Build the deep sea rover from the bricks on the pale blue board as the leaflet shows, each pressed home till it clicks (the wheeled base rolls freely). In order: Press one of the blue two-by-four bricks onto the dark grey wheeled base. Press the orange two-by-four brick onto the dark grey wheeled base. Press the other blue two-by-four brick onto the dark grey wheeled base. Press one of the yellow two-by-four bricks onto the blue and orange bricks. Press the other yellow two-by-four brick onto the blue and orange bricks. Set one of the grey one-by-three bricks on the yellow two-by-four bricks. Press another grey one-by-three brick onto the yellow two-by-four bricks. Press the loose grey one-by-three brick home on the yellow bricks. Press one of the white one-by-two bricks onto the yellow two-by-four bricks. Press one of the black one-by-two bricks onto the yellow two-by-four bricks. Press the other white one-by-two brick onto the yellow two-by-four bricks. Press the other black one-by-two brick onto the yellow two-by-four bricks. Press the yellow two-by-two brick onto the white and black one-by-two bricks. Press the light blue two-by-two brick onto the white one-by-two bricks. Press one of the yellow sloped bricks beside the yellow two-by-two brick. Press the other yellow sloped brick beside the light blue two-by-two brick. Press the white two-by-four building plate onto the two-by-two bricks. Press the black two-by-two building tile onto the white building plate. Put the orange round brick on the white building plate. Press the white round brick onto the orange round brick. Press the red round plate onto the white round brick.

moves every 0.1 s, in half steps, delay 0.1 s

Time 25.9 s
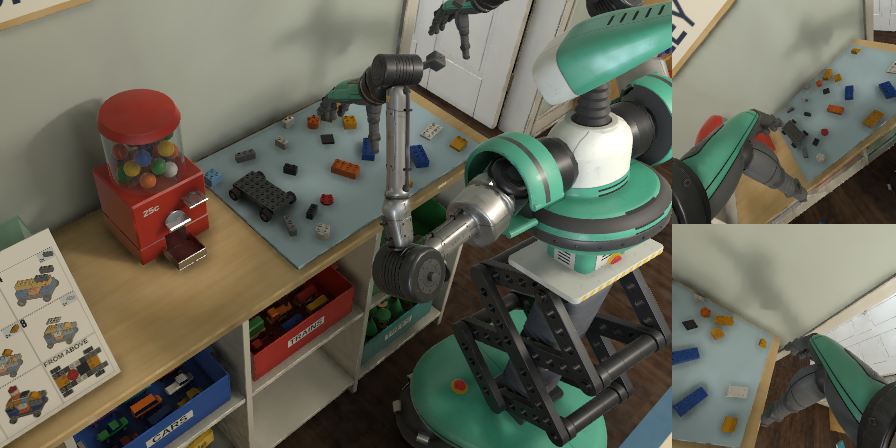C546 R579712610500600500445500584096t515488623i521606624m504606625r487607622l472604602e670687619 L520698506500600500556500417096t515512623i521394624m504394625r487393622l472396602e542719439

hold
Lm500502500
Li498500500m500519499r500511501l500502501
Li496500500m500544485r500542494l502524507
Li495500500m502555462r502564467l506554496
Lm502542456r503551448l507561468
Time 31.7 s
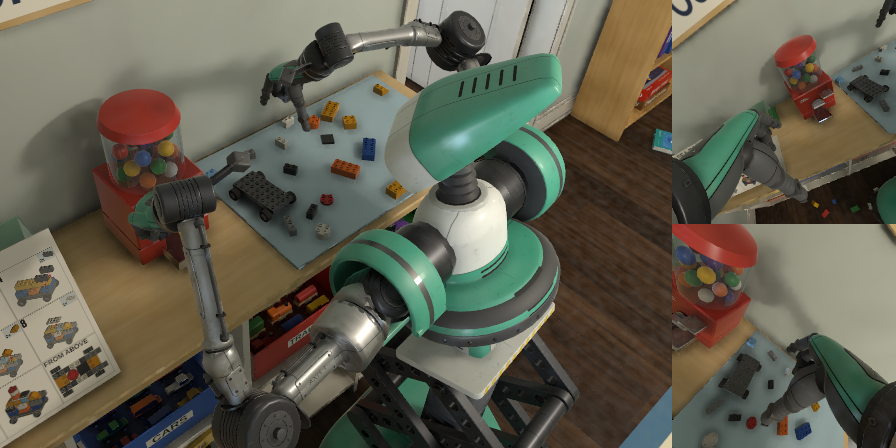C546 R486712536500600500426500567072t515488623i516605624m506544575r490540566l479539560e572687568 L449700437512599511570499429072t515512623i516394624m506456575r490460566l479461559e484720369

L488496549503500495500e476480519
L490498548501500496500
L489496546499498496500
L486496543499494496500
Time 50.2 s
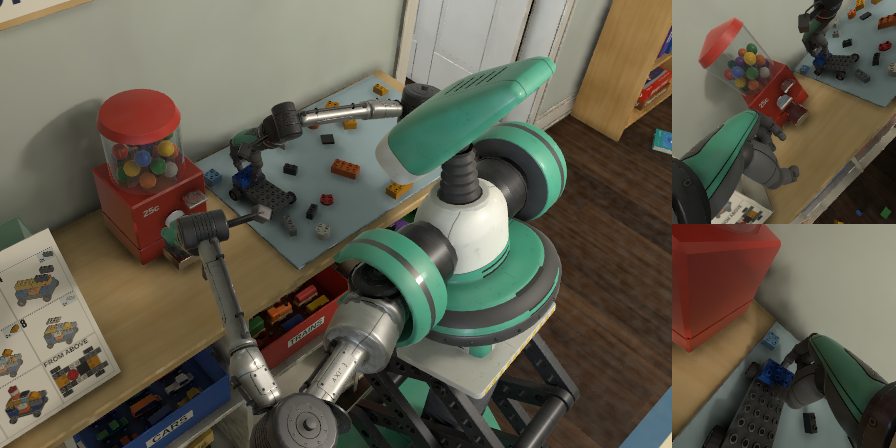C546 R464765548498600499424499565015t514527624i515567625m506545563r490542556l478542551e560731569 L451736455500600500544500410029t515483624i515423626m506456574r490460566l478461559e496713361

R501526499t505534486i506466486
R501530499499500499500t505535486i506465485m500501500
R500536497t505534486m500500499
R500540500
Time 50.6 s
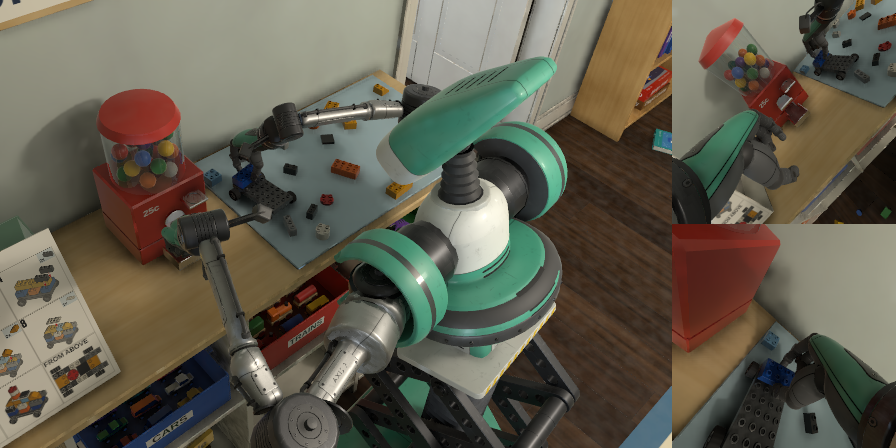C546 R464765548497600500424498565013t513528624i516567625m506545563r490543556l478542551e560732569 L452736455500600501544501410029t515483624i515423626m506456574r490460566l478461559e496712361

R501542501
hold
hold
hold
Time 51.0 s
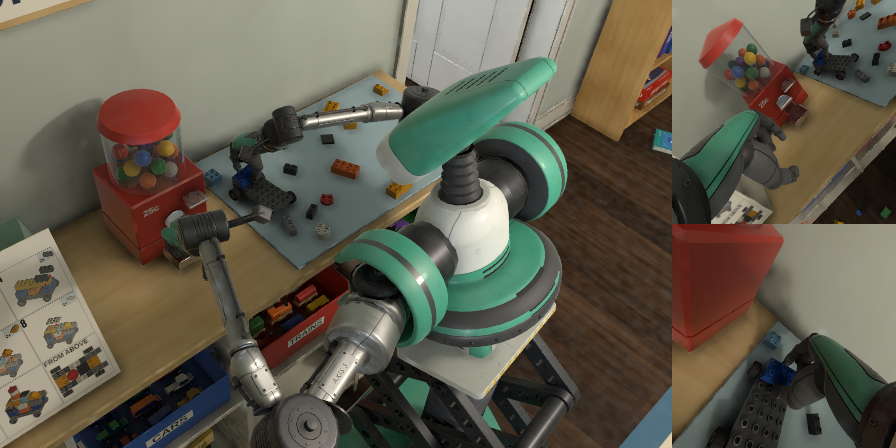C546 R464767548496600500424498565013t513528624i515567625m506545562r490543556l478542551e561733568 L452736455500600501544501410029t515483624i515423626m506456574r490460566l478461559e496713361

hold
hold
hold
R501514501t505529489i505470488r500501499
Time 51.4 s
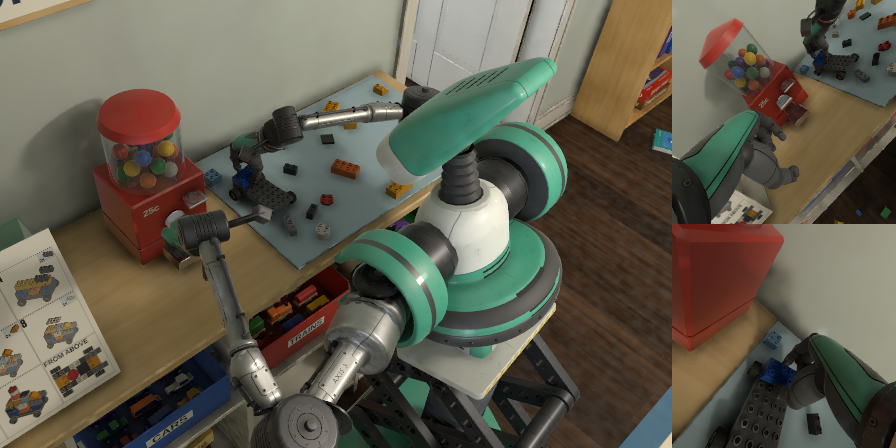C546 R464767548496600500424498565013t513528624i515567625m506545562r490543556l478542551e561733568 L452736455500600501544501410029t515483624i515423626m506456574r490460566l478461559e496713361

R501500501t505525491i505473490
R499492501t504523493i503476492
R499488499t506521494i498478492
R501488499t506519494i499479493
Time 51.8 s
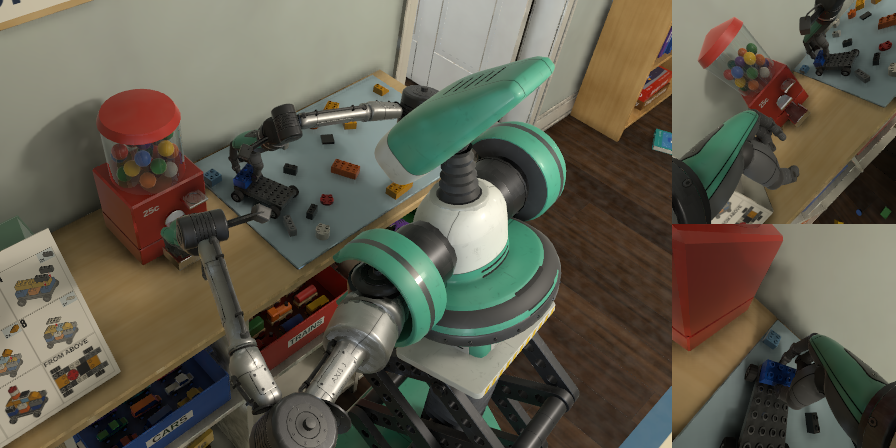C546 R464766548498600499424499565013t512528624i519567625m506545562r490543556l478542551e560732568 L451737456500600500544500410029t515483624i515423626m506456574r490460566l478461559e496713361

Rt505519495i500480494
Rt504519495i501481495
Rt502518495i503482495
hold
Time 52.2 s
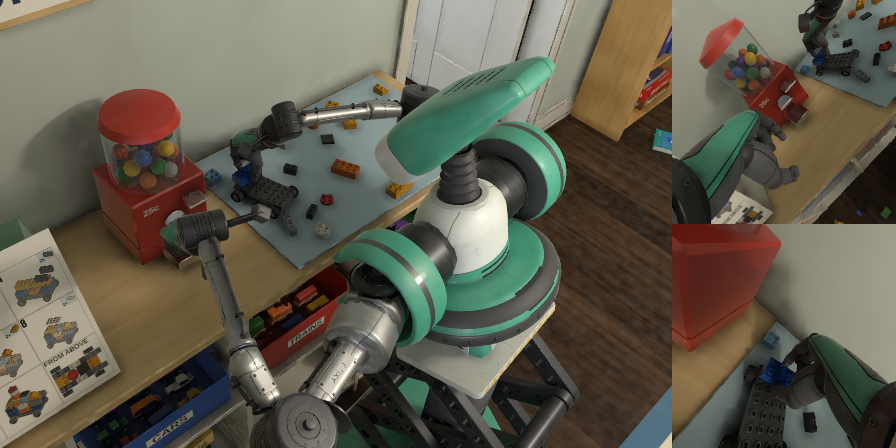C546 R464764548498600499424499565015t515526624i515567625m506545562r490543556l478542551e560732568 L451736455500600500544500410029t515483624i515423626m506456574r490460566l478461559e496713361

Rt501518495
Rt501517495
R500498500i503483495
R500496500t501517495
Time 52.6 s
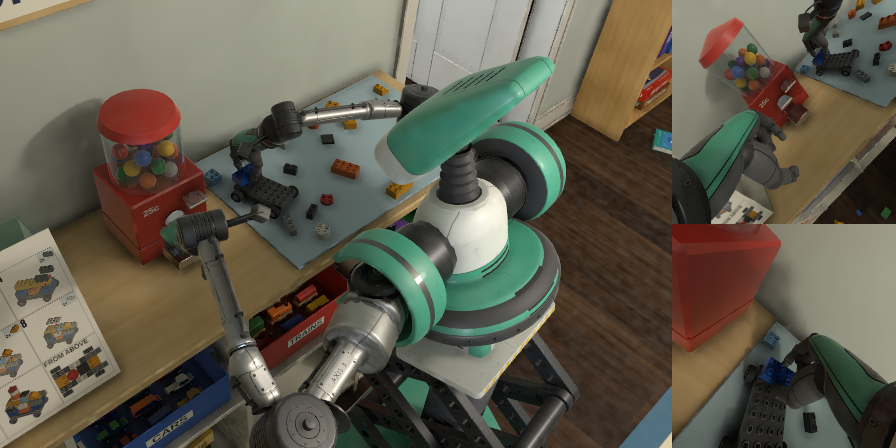C546 R464765548498600499424499565015t515527624i515567625m506545562r490543556l478542551e560732568 L451736455500600500544500410029t515483624i515423626m506456574r490460566l478461559e496713361

R500492500e499490501
R500490500
R500486500
R500484500
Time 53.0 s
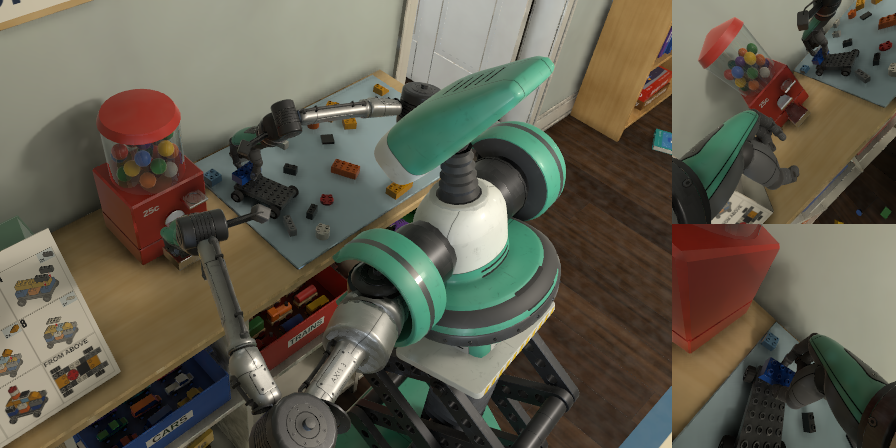C546 R464763548498600499424499565015t515527624i516568626m506545562r490543556l478542551e560730569 L451736456500600500544500410029t515483624i515423626m506456574r490460566l478461559e496713361

R500482500
R500484500
R501484499
R501488499t500517495
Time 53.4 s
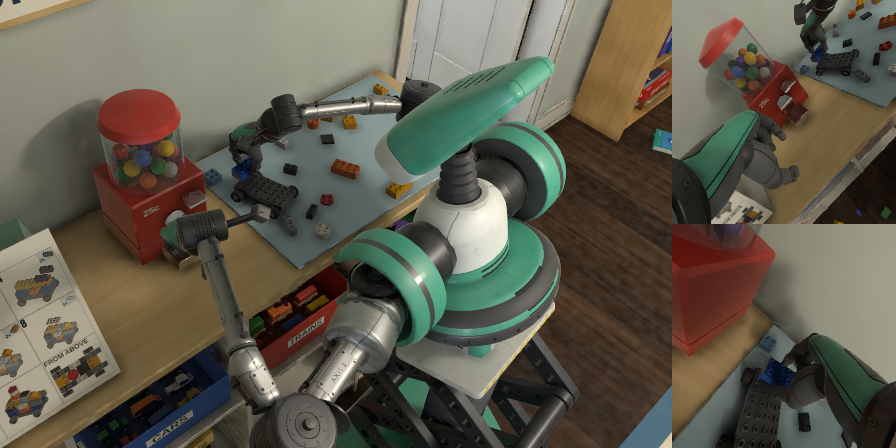C546 R464760548498600499424499565015t515527624i516568626m506545562r490543556l478542551e560729569 L451736456500600500544500410029t515483624i515423626m506456574r490460566l478461559e496713361

hold
hold
hold
R500502500500480500500
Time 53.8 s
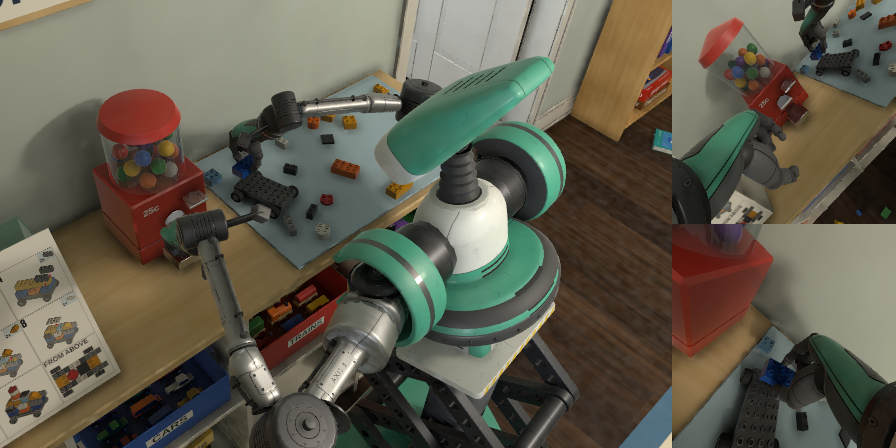C546 R464758548498600499424499565015t513527624i516568626m506545562r490543556l478542551e559729569 L451736456500600500544500410029t515483624i515423626m506456574r490460566l478461559e496713361

R501508501500462500500
R500518503500468500500
R500526500500484500500
R500520500
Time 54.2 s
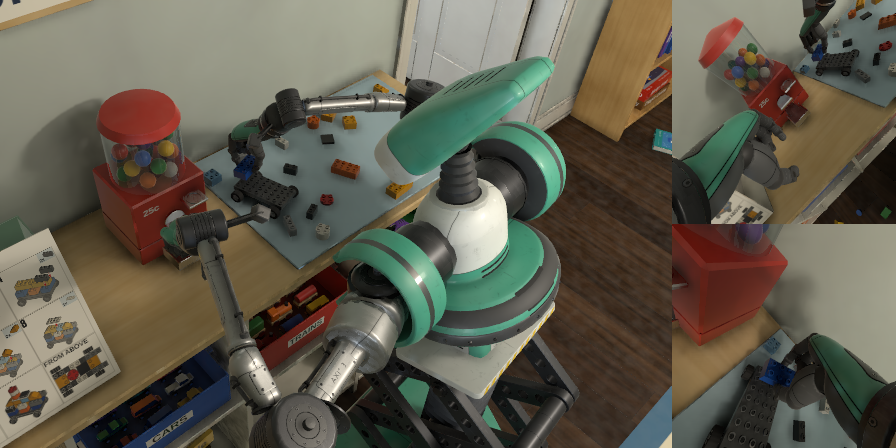C546 R464760548498600499414499551015t513527624i516568626m506545562r490543556l478542551e563730570 L451736456500600500544500410029t515483624i515423626m506456574r490460566l478461559e496713361

hold
hold
hold
R500504497500504500500
R500508494500508500500
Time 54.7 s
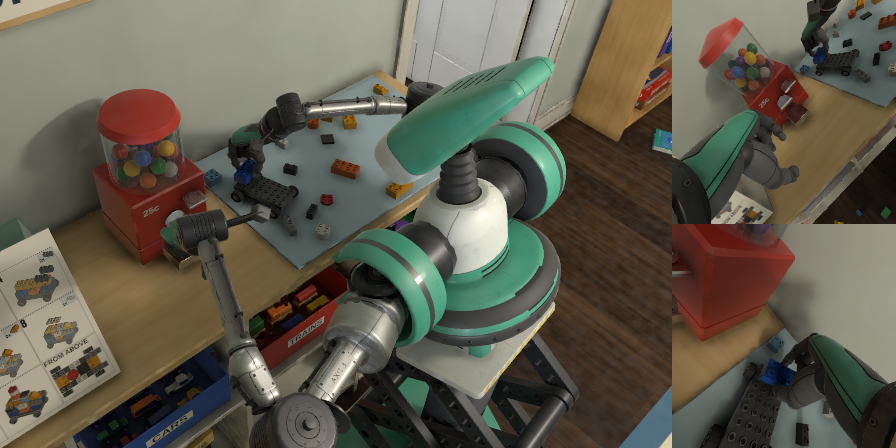C546 R464763548498600499413499549015t513527624i516568626m506545562r490543556l478542551e563731571 L451736456500600500544500410029t515483624i515423626m506456574r490460566l478461559e496713361

R500510494500510500500
R500508494500510500500
R500506500
R501506501500504500500
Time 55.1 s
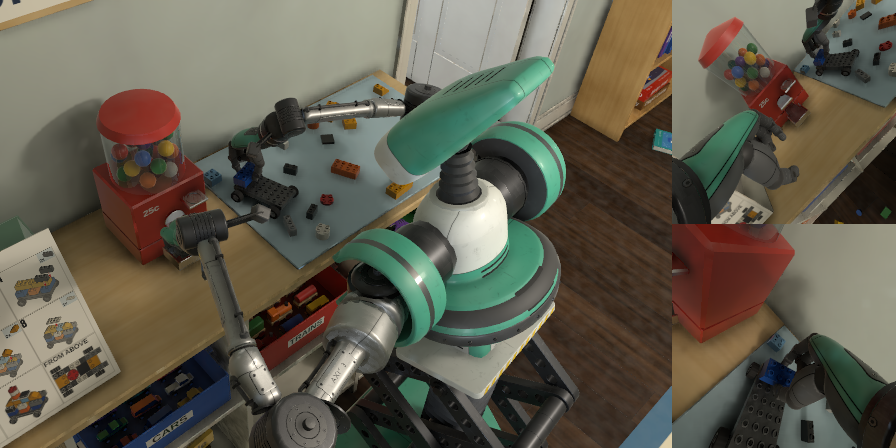C546 R464765547498600499416499554015t513527624i516568626m506545562r490543556l478542551e562732570 L451736456500600500544500410029t515483624i515423626m506456574r490460566l478461559e496713361

R500504503e501494501
R500504503
R500504503
R501508501t503517496
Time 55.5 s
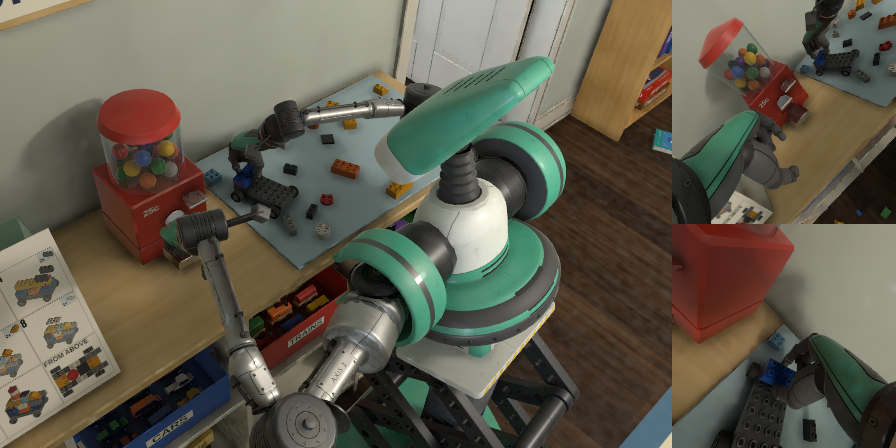C546 R464765548498600499417499556015t513527624i516568626m506545562r490543556l478542551e562732570 L451736456500600500544500410029t515483624i515423626m506456574r490460566l478461559e496713361

R501508499
R500510497
R500510497
hold
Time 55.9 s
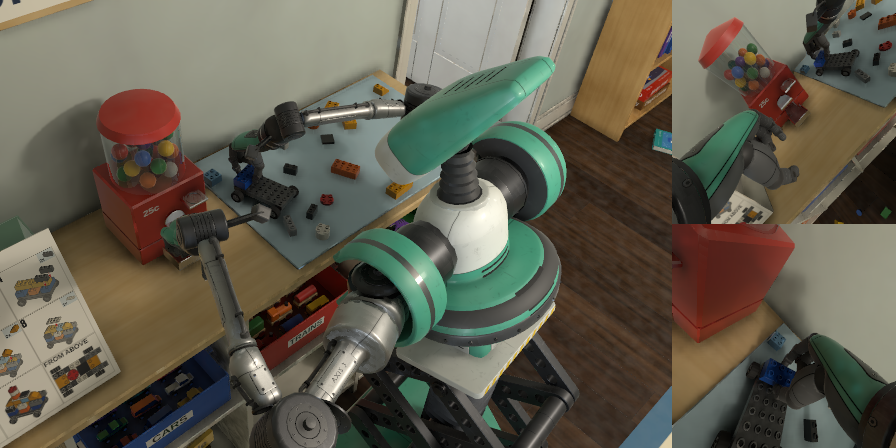C546 R464766548498600499417499556015t513526624i516567625m506545562r490543556l478542551e562732570 L451736455500600500544500410029t515483624i515423626m506456574r490460566l478461559e496712361

hold
hold
R500518500t505526491i504474491m500500501r500499500
R501524499t506535486i505466485
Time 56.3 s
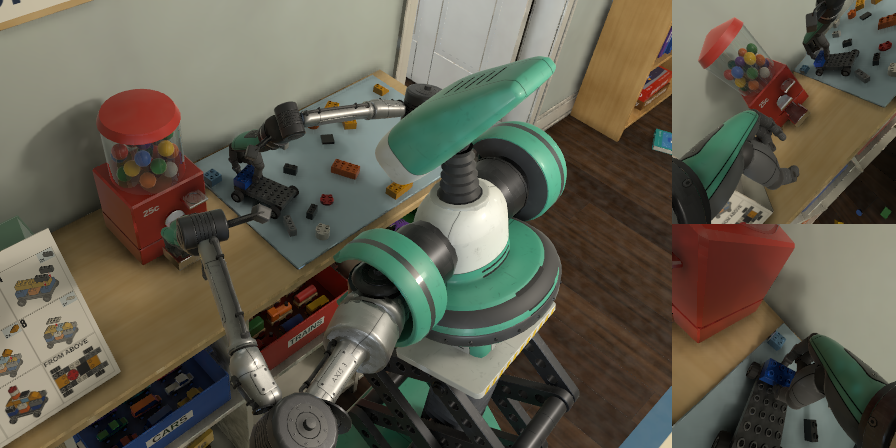C546 R464766548498600499417499556015t513526624i516567625m506545562r490543556l478542551e562732570 L451736455500600500544500410029t515483624i515423626m506456574r490460566l478461559e496712361

R501530499t506535485i505465484
R500536497r500501500
R499542499t506535486i505464484m500500499
R500544500
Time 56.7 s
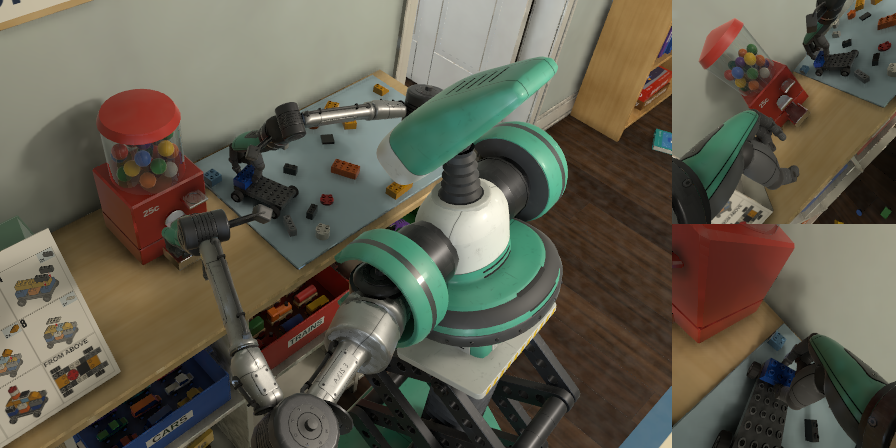C546 R464767547497600499417498556014t512528623i515567625m506545563r490543556l478542551e562733570 L452736455500600501544501410029t515483624i515423626m506456574r490460566l478461559e496712361

R501546501
hold
hold
hold
hold
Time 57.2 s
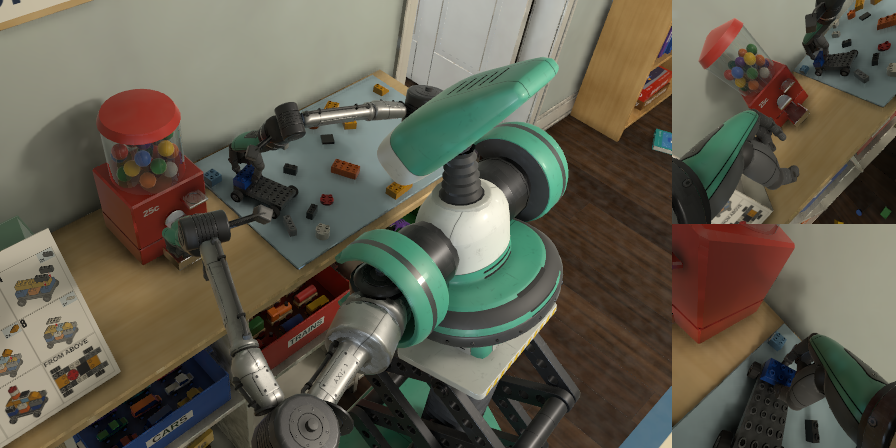C546 R464767548497600499417498556013t512528623i515567625m506545562r490543556l478542551e562733569 L452736455500600501544501410029t515483624i515423626m506456574r490460566l478461559e496712361

R501524499
R501504499t505527491i504472490
R499500501t501510498i501490498
Rt500500499i500501500
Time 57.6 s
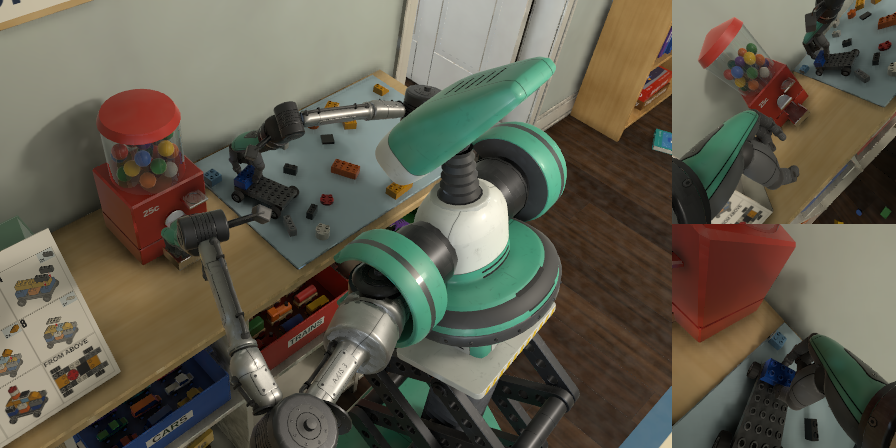C546 R464766548499600499417500556015t512527624i515567625m506545562r490543556l478542551e562733570 L451737456500600500544500410029t515483624i515423626m506456574r490460566l478461559e496713361

R501500499t500500499i501502500
Rt500499500i501502500
Rt500499500i500502500
Rt501495500i500504500m500500502r500499501l500499501
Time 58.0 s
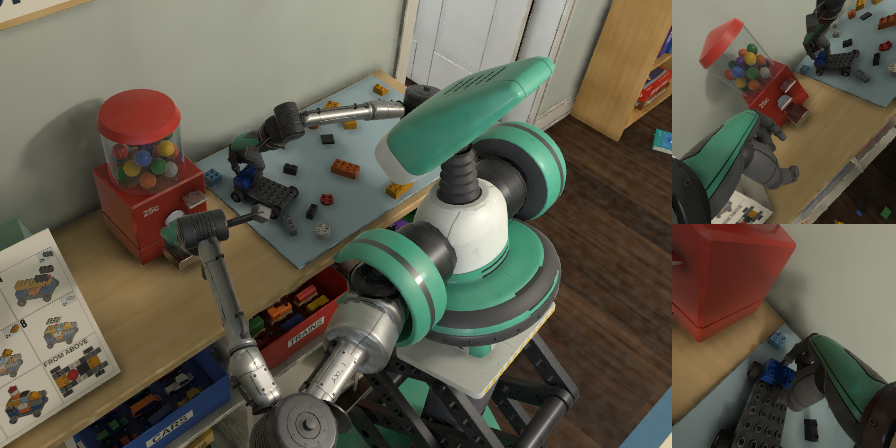C546 R464766547498600499417499556018t512525623i516570626m506545562r490543556l478542551e562733570 L451736455500600500544500410029t515483624i515423626m506456574r490460566l478461559e496713361

Rt502495501m500499506r500500503l500500503
Rt502497501i500501500m500499509r500499504l501498505
Rt502499501m500499507r500497505l500499503
R501498501m500500505r500498505l501497504
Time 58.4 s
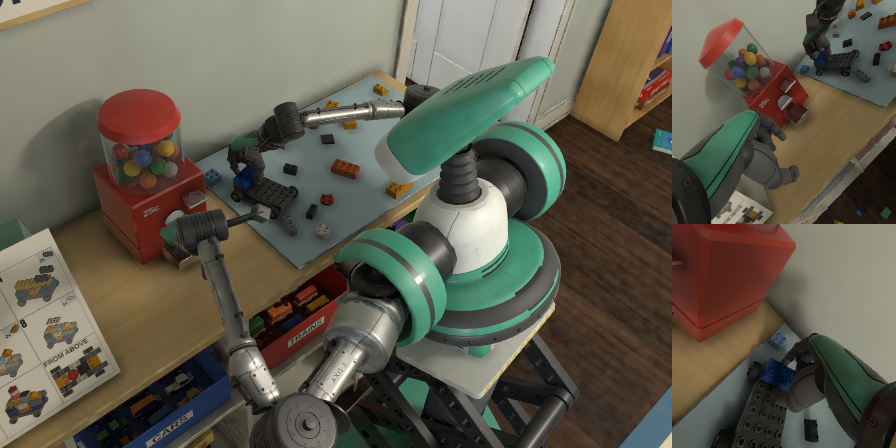C546 R464766547498600499417499556023t514521624i515573626m506543571r490542560l478540555e562733570 L451736455500600500544500410029t515483624i515423626m506456574r490460566l478461559e496713361

R501488501m500500503r500499504l501499503
R503478506r500500503
R508482512m500500502r500500502l500500502
R512492519r500500502
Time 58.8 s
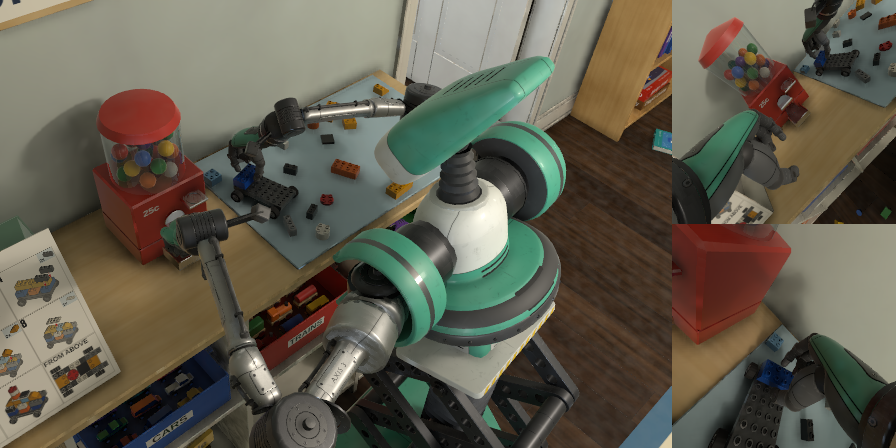C546 R464764548498600499417499556023t514521624i515573626m506543573r490540565l479539558e562732570 L451736456500600500544500410029t515483624i515423626m506456574r490460566l478461559e496713361

R513500523l500500501
R512502522
R508506515e512496508
R505510506
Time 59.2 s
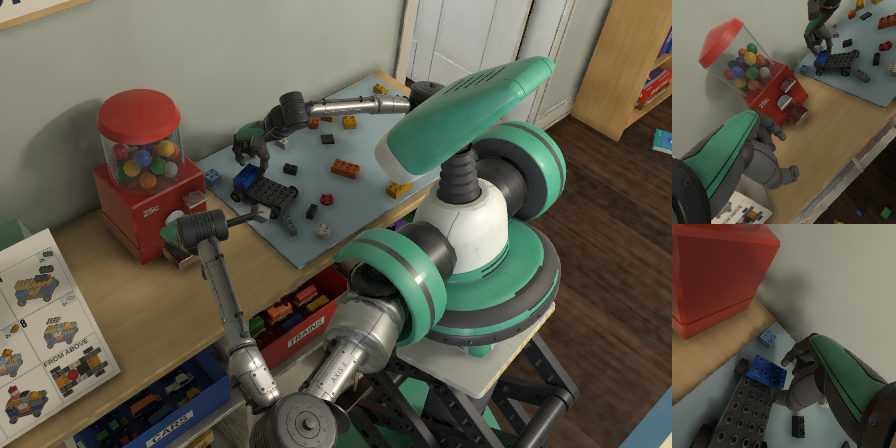C546 R466763553498600499417499556023t514521624i515573626m506543574r490541566l479539560e565732572 L451736456500600500544500410029t515483624i515423626m506456574r490460566l478461559e496713361

R501508501
hold
hold
Rt501503500i500497500
Rt501505500i500495500
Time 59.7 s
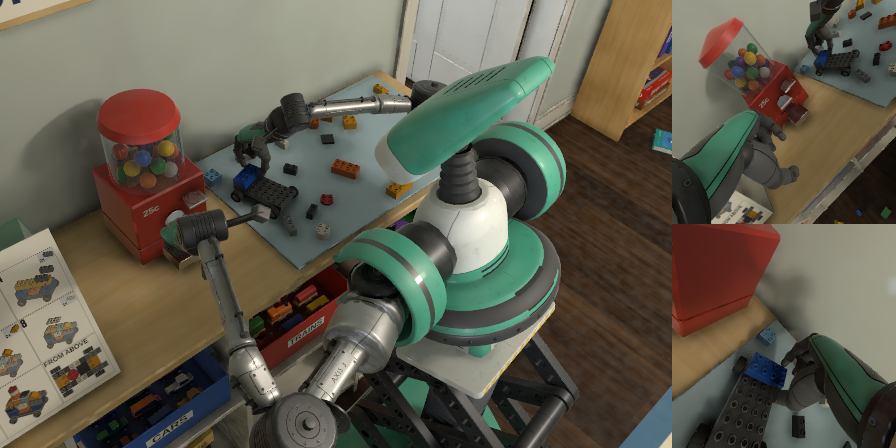C546 R467765553498600499417499556023t514521624i515573626m506543574r490541566l479539560e566732572 L451736456500600500544500410029t515483624i515423626m506456574r490460566l478461559e496713361

Rt501505500i500494500
Rt500505500i500494500
Rt500501500i500498500
Rt501514496i502486496m500500498r500500498l500501499
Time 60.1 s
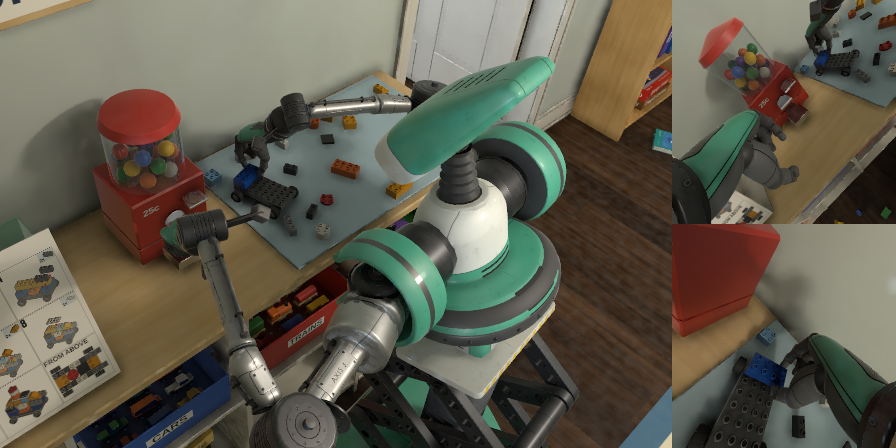C546 R467765553498600499417499556017t515525625i515568626m506543574r490541566l479539560e566732572 L451736456500600500544500410029t515483624i515423626m506456574r490460566l478461559e496713361

Rt503528491i504473490m500500497r500500497l501500497
Rt504536485i506465484m500500497
R501500499m500500497r500500497l501500497
R501506499t504536485i506465484m500500497r500500497
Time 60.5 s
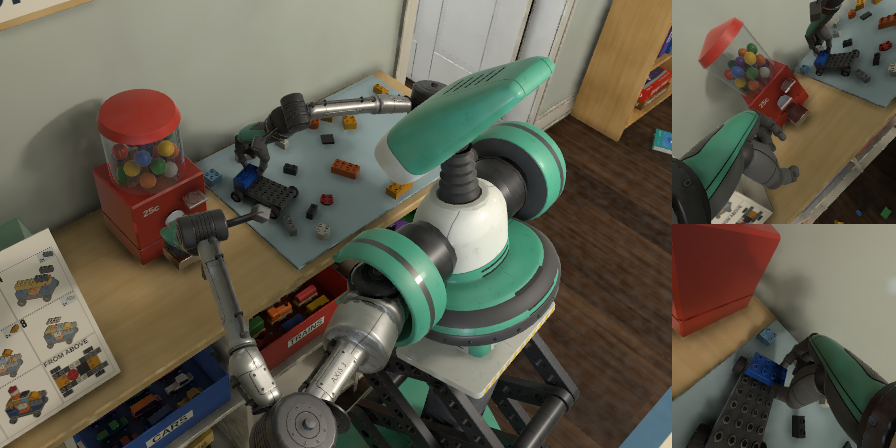C546 R467765553498600499417499556014t515527624i515567625m506543571r490540563l479539557e566732572 L451736456500600500544500410029t515483624i515423626m506456574r490460566l478461559e496713361

R500514500m500500497l500500498
R500520500m500500497r500500497l500500498
R500526500
R501528499m500500497r500500497l500501498
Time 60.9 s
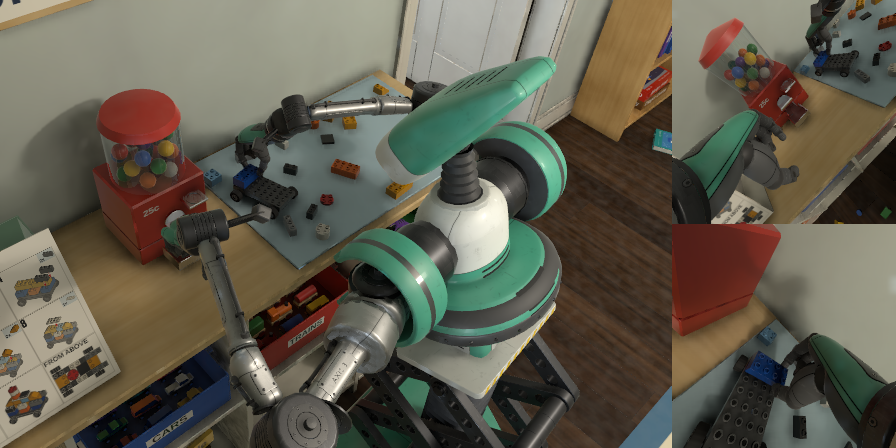C546 R467766553497600500417498556013t515527624i515567625m507543567r491540560l479539554e567732572 L452736455500600500544501410029t515483624i515423626m506456574r490460566l478461559e496712361

R501532499
R500534497m500500497r499501498l500501498
hold
R501534499
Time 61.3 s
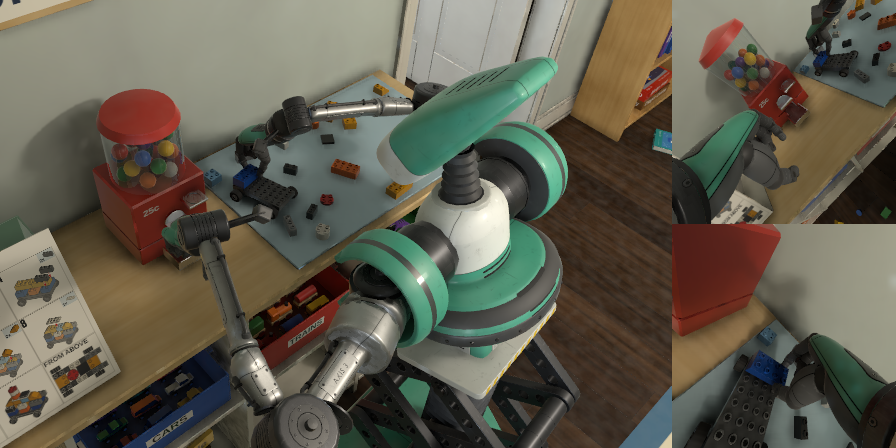C546 R467766553496600500417497556013t514528624i515567625m507544564r490541557l479540552e567733572 L452736455500600501544501410029t515483624i515423626m506456574r490460566l478461559e496712361

Rm500501499r500501499l500501499
R501532499
hold
Rm500501499r500502499
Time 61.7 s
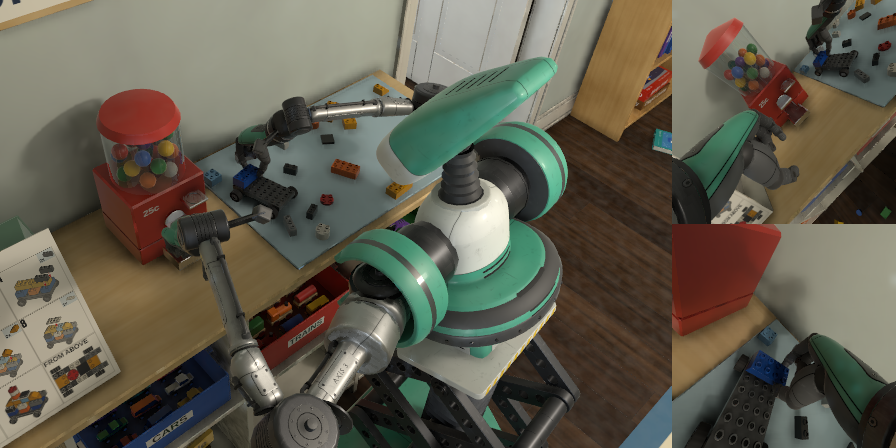C546 R467766553496600500417497556013t514528624i515567625m507544563r490542556l478541551e567733572 L452736455500600501544501410029t515483624i515423626m506456574r490460566l478461559e496712361

R500530500
R500516500
R501504499t503527491i505472490
R500502500t501510498i502490498r500499500
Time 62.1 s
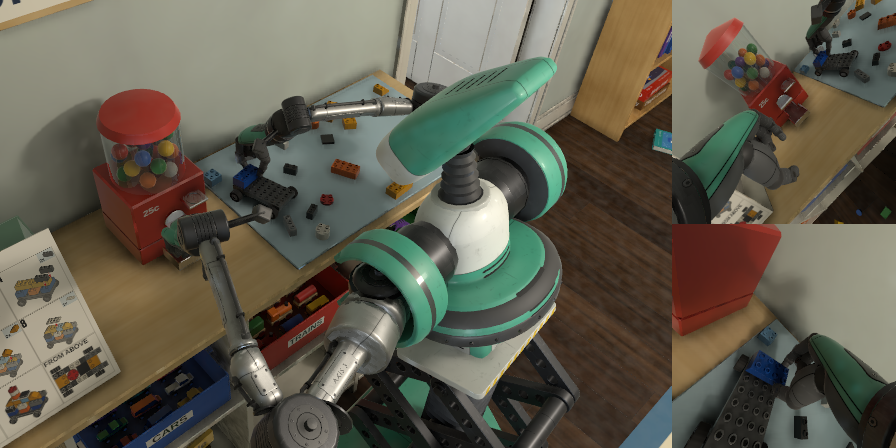C546 R467766553497600500417498556014t514527624i515567625m507545562r490543556l478541551e567733572 L452736455500600500544500410029t515483624i515423626m506456574r490460566l478461559e496713361

Rt500499500i500501500
Ri499501500
Rt500499500i499502500
R501502499t500499500i500502500
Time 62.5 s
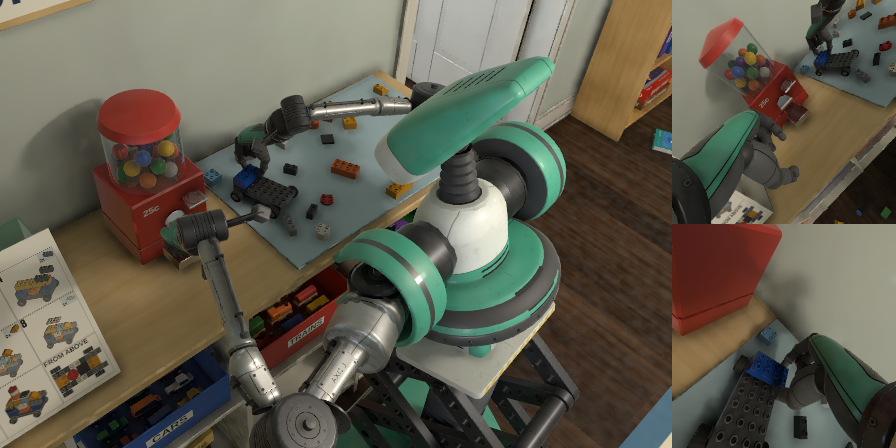C546 R467766553498600499417499556017t514525624i515569626m507545562r490542556l478541551e566733572 L451736455500600500544500410029t515483624i515423626m506456574r490460566l478461559e496713361

Rt500495500i500505500m500499502r500500501l500499501
Rt501494500m500498506r500499502l501498503
R500500500t501496500i500502500m500498507r500498506l501498505
Rt501499500i500499500m500499507r500499504
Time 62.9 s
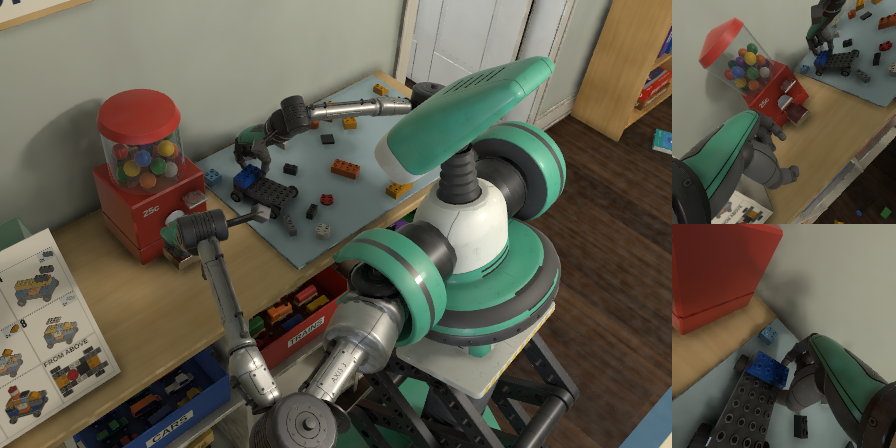C546 R467766553498600499417499556024t514520624i515574626m507544566r490542558l478540553e566733572 L451736456500600500544500410029t515483624i515423626m506456574r490460566l478461559e496713361

R500498500m500500506
R497486497t500501500r500500502l500500502
R495476491
R490480483m500501501r500500502l500500502
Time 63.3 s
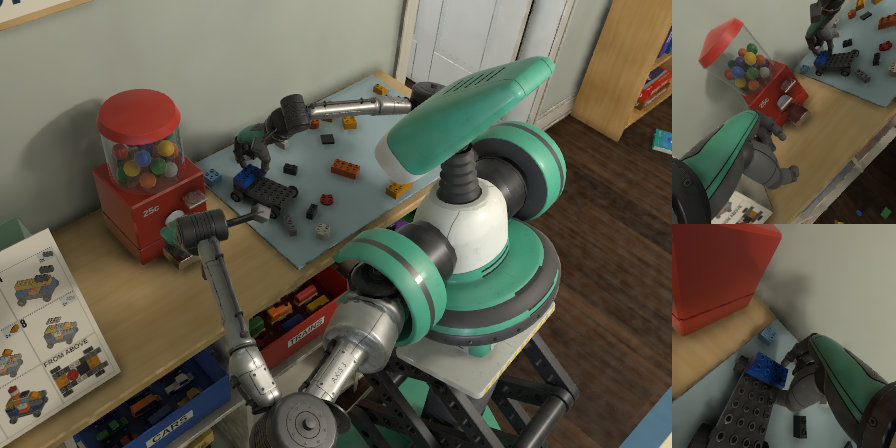C546 R466765553498600499417499556023t515520624i515573626m507543573r490541562l479539557e566732572 L451736456500600500544500410029t515483624i515423626m506456574r490460566l478461559e496713361

R486492475r500500502
R482500471r500500502l500500502
R482500471r500500502
R484500474r500500502e479492486
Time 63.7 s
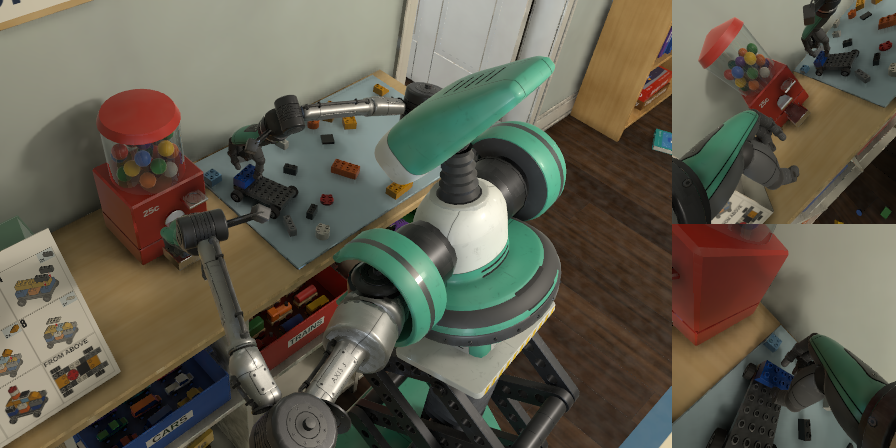C546 R463763548498600499417499556023t515521624i515573626m507544574r490541564l478539559e562731570 L451736456500600500544500410029t515483624i515423626m506456574r490460566l478461559e496713361

R487500477 Le497508500
R492506485
R496512493
hold
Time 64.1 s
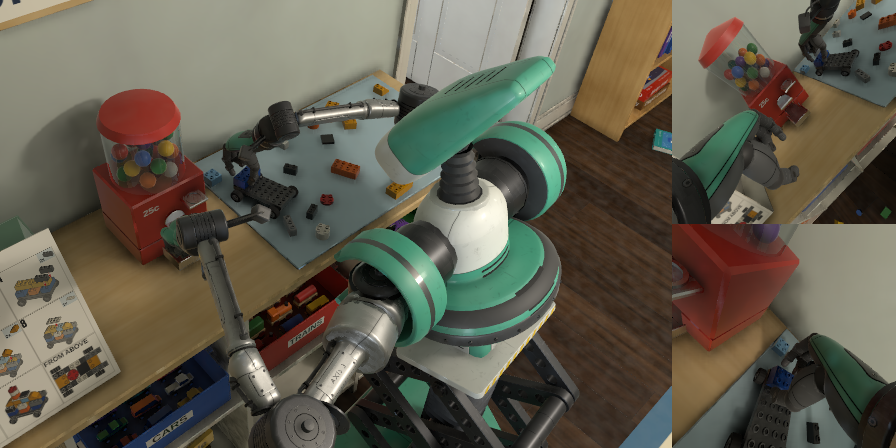C546 R461764544498600499417499556023t515521624i515573626m507544574r490541566l478539559e559731567 L451737455500600500545500410029t515483624i515423626m506456574r490460566l478461559e496713361

hold
hold
Rt500504500i500493500
hold
Rt500504500i500493499
